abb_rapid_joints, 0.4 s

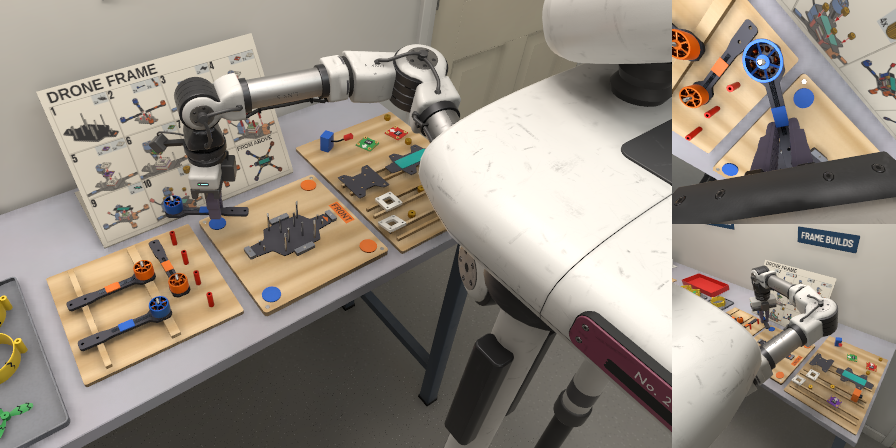R joints 24 103 -89 100 -78 89 19, 697 231 88, 1 0 -100, 84 -54 1, 14. Torso joints 601. Base. Camera -48 486 800, 58 -41 -70, -56 -83 2
MoveAbsJ [23.9,102.6,-88.9,100.0,-77.7,88.8,19.0], vmax, fine, tool0;
g_MoveTo 14.1;
Set_torso [600.5];
Set_base [0.0,0.0,0.0];

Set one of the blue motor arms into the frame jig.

MoveAbsJ [34.9,103.3,-88.1,109.0,-77.0,87.3,27.7], vmax, fine, tool0;
g_MoveTo 0.4;
